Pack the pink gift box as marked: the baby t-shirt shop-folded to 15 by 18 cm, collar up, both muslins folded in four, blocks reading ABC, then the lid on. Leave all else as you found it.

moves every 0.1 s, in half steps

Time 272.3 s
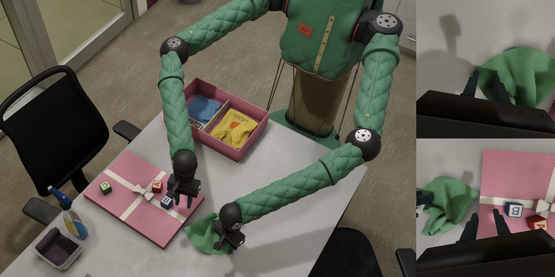C552 R477867462495599484404500529034e469798598 L517888430495600495429500570031e632802487

L502506502500500500503
hold
L500506502500500500503
hold
L502504504
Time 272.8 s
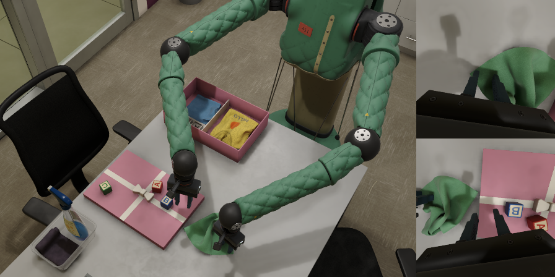C552 R477867462495599484404500529034e469798598 L516888430495600495429500570030e631802487

hold
L502504502500500500494
hold
L502504504500500500497
hold
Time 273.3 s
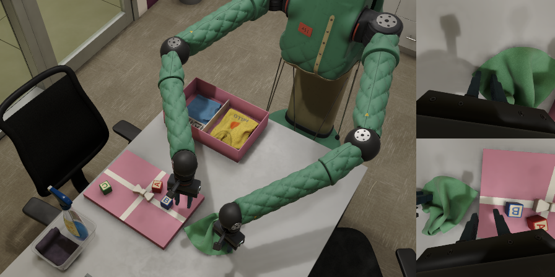C552 R477867462495599484404500529034e469798598 L516888430495600495429500570021e631802487

L502506504500500500494
hold
L502504502500500500496
hold
L502504504500500500494
